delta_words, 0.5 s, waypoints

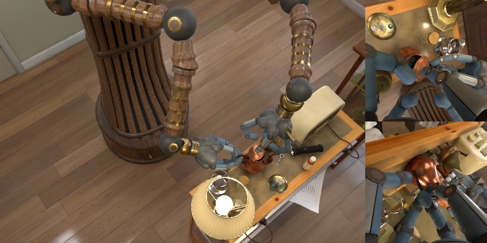R 219 1299 544, 91 42 -1, 42 -91 -1, 21, tips 0 -50 179, 12 0 180, 0 -9 162, -11 0 179. L 288 1223 547, -33 88 -34, -35 -45 -83, 15, tips 0 1 179, 34 0 132, 0 -34 133, -34 0 132. Camera 2253, 1 88 48, 100 -1 0

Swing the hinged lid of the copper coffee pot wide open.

R right 1 open 3t500500499i495501498m500504504r506501497 L left 31 up 6 near 1 tipright 10 open 1t500501500i500500500m500500500r500500500
